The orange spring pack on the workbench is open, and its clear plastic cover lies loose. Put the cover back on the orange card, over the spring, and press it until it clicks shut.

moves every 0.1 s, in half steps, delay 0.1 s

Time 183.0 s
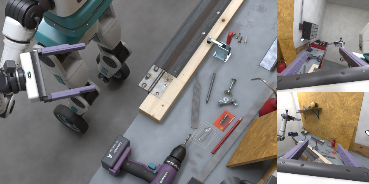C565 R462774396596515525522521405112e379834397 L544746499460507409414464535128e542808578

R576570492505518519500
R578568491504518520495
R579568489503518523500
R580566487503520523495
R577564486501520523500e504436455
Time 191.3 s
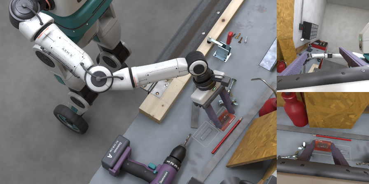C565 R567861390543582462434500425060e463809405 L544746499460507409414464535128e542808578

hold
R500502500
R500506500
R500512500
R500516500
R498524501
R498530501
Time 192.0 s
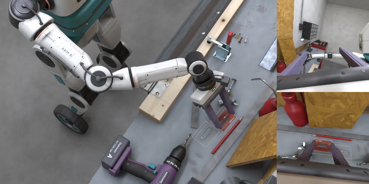C565 R567861390544582462434500425060e463810405 L544746500460507409414464535128e542808578

R498534501
hold
hold
hold
R499524498
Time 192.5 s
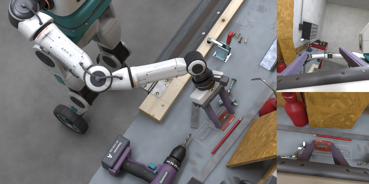C565 R567861390544581461434500425060e463810405 L544746500460507409414464535128e542808578

R499516498
R499510498
R499504498
R499502498
R499500498
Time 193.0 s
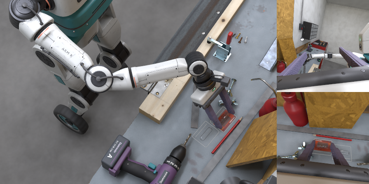C565 R567861390543582462434500425060e463810405 L544746500460507409414464535128e542808578

hold
R500502500
hold
hold
R500498500
R500494500500500500497
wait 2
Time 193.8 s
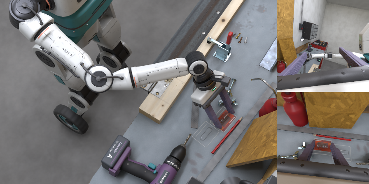C565 R566861390543582462434500425060e463809405 L545746499460507409414464535128e542808578

hold
hold
R500500500500500500497
hold
R500500500500500500497
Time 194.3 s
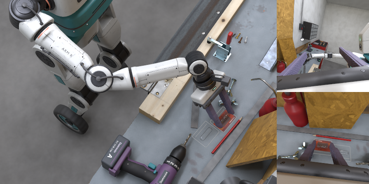C565 R566860390543582462434500425055e463809405 L544746499460507409414464535128e542808578

hold
hold
R500498500500500500496
R500492500500500500508
R500486500
R500490500
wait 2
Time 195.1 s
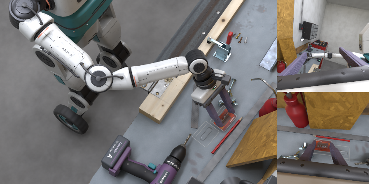C565 R567858390543582462434500425054e463808405 L544746499460507409414464535128e542808578

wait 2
R500508500
R500514500
R500512500
R500504500500500500513
hold
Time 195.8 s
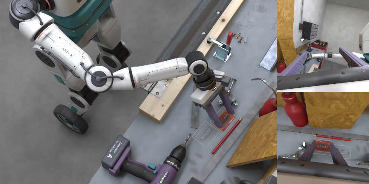C565 R567860390543582462434500425055e463809405 L544746499460507409414464535128e542808578

hold
hold
R500498500500498500522
R497484503
R494466505
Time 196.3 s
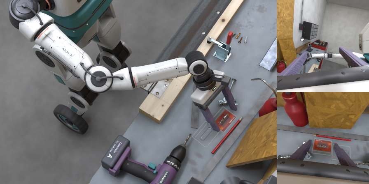C565 R566860390543582463434500424090e463809405 L545746499460507409414464535128e542808578

R488448510
R481436518
R472422526
R464414529500502500500
R468428527
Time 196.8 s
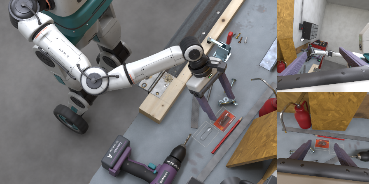C565 R561842395544582463434500424090e461804401 L545746499460507409414464535128e542808578

R477448519
R488474510
hold
hold
hold
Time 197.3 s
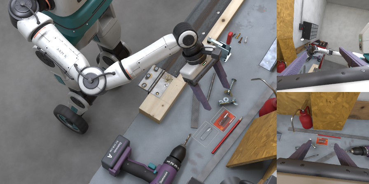C565 R557833398543582462434500425090e460800398 L544746499460507409414464535128e542808578

hold
hold
hold
hold
hold
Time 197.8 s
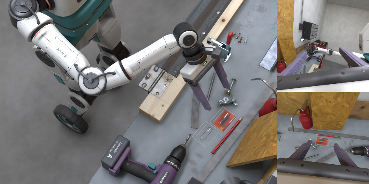C565 R557833398543582462434500425090e460800398 L544746499460507409414464535128e542808578

hold
hold
hold
hold
hold
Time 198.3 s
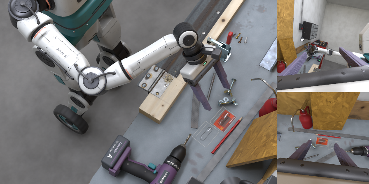C565 R557833398543582462434500425090e460800398 L544746499460507409414464535128e542808578

done
